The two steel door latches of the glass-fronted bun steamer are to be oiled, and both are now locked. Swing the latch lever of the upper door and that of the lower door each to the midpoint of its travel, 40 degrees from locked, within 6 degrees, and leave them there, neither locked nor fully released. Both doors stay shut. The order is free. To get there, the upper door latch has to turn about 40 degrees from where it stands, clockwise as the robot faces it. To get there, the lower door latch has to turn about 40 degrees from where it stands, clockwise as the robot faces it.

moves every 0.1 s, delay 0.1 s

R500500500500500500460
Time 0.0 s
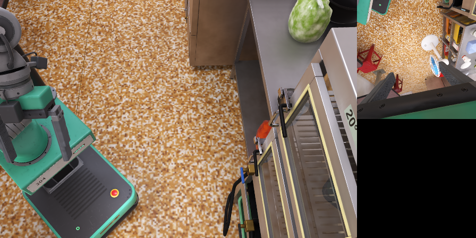C562 R422652308507584447600492500110e353638364

R505500501501499499460
R512501503503498498460e504502497
R526502507506497495500
R540502512509495491460
R552501515512494488460
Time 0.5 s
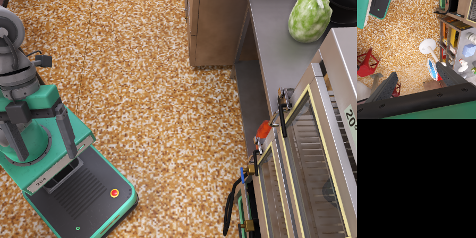C562 R430653310513587453599487503088e357637361

R558501516513493486460
R561501516513492486460
R561499517513492485462
R561499517513493485500
R561500516514494485500e517501490
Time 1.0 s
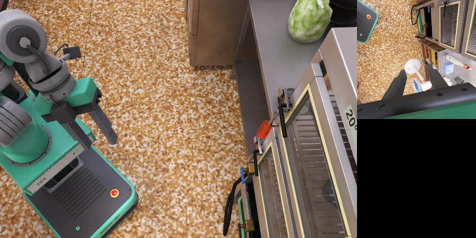C562 R458653319537590476593465509043e367635355

R562503515514494486500e518501489
R561503514514495487500
R561505513514497487500
R561507512514498488500
R560510511514499489500
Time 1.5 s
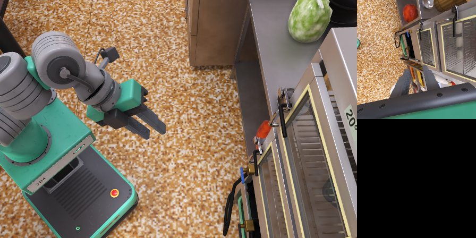C562 R488656326554584499584446504032e378636349

R559512510514501490500
R558515509513503491500
R558517510511503492500
R557518510508503493500
R557519510505504493500
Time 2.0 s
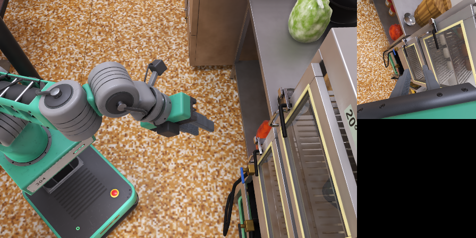C562 R515663331564576513577437490032e392642343

R556519510502504493500
R556518511499503492500
R556518511496503492500
R556519512492502492500
R552518513490501492500
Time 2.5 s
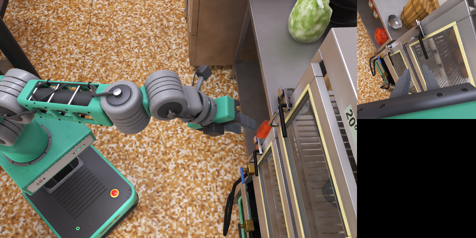C562 R542672337572569508569429489032e406652345

R546517512489501493500
R536513508490501493500e517511513
R524509506492500495500
R513504503
R505502501498501498500
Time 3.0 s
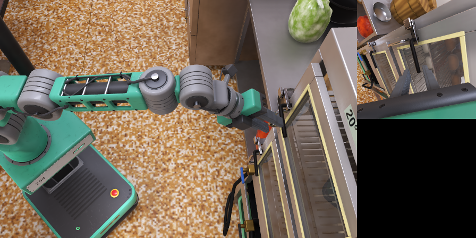C562 R557678341577563499563423499032e415657350

hold
hold
hold
hold
R501500500
R505503500
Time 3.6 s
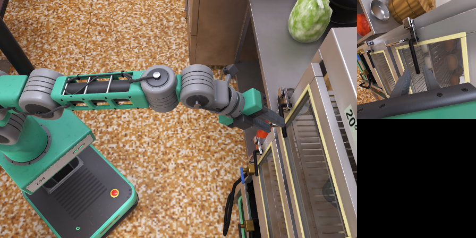C562 R558678341578562498562422499032e414657351

R511508499
R519515499
R522518499500499500494
R519515499
R513510499
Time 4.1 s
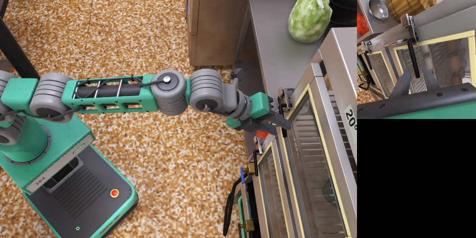C562 R565684341578563499563422499032e422663350

R506504500
hold
hold
R500500500500500500474
hold
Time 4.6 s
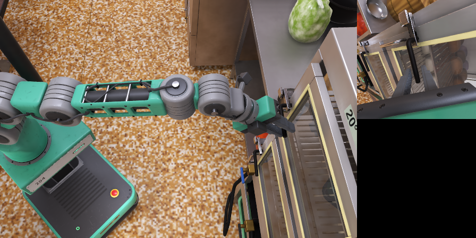C562 R567686341578562499562422499022e424664350

hold
hold
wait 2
R501501500503500500500
R501503500507500500500
R501507501513500500500
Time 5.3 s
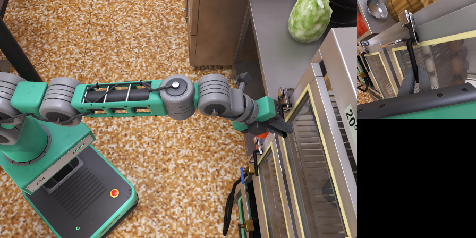C562 R567686341578562500562422497012e424665349

R501511502518500500500
R502513503521500500500
R502513504521500501500
R502513505521500501500
R502513505521501501500
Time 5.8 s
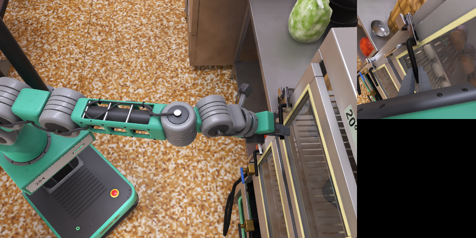C562 R567691343578560520563427474012e425667341

R502512506521501501500
R502512507521501501500
R501511508521501501500
R501510508519500501500
R501508507515500501500
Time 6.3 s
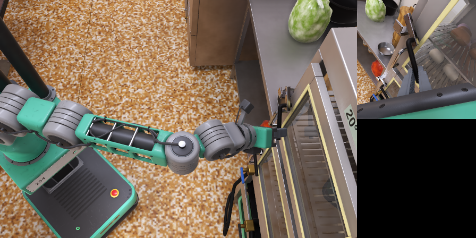C562 R567696346577552537564439453012e428671335

R501505505510501501500
R501503503506501501500
hold
hold
hold
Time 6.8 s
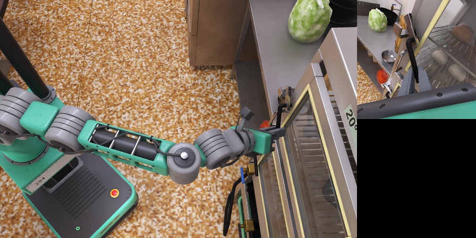C562 R567697347577549542564443448012e428672334

R502501501502501501520
hold
hold
hold
hold
hold
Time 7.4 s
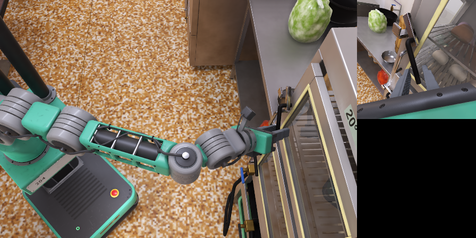C562 R567697347577549542564444447032e429673334

R497499498499500500500
R492496495497500500500
R481492491495500500500
R470491488494500500500
R462503488491500501500
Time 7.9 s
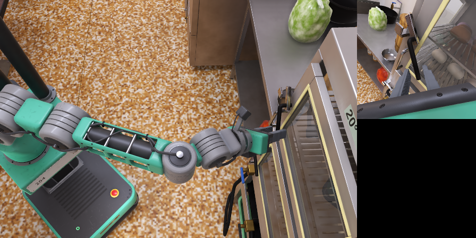C562 R561695344577551539564442450032e422666335

R461523490486501503500
R466544495482501505500
R477556500480501505500
R487562502480501505500
R495563503480502505500
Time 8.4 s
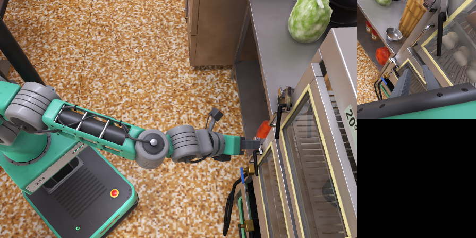C562 R548715342574563523567433467032e408659343

R500562503479502505500
R505561503479502505500
R509561502479502505500
R514559502479502504500
R518554501481501503500
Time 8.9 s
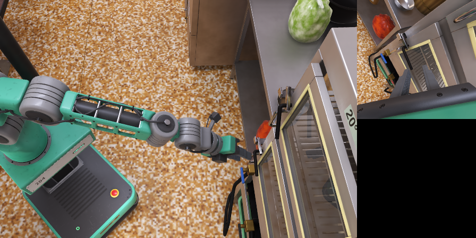C562 R550744343570572498571431488032e414666352

R521548499483501503500
R521537498488501502500
R517524498
R511512499
hold
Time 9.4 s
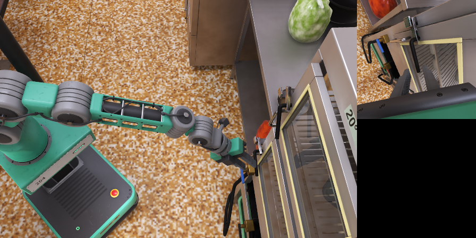C562 R558760342567573486573432499032e425679356

hold
hold
hold
R505504499
R511510498
R517517496
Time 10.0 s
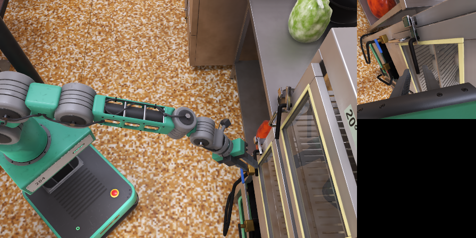C562 R560761342568572486573432499032e427681356

R520520496500500500494
R517516496
R512511498
R506505499
hold
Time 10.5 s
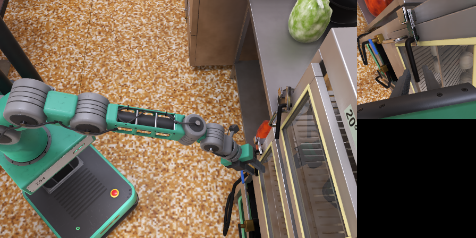C562 R567768341567573486573432499026e433691355

hold
R499500500500500500474
hold
hold
hold
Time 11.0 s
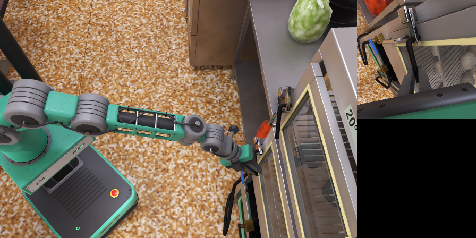C562 R567769341567573485573432499012e432691355

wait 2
R501500500503500500500
R501503500507500500500
R502507501513500500500
R502510503517500500500
R502512504520500500500
R502512504521500500500
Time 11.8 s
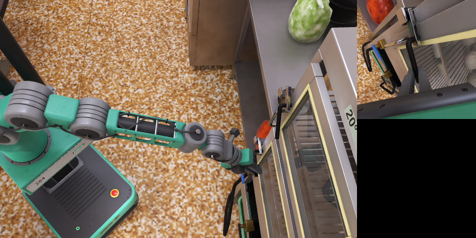C562 R567772341567574497574433488012e433693349

R502512505521500500500
R502511506520500500500
R502511507520500500500
R503510507520500500500e507521480
R503510508520501500500
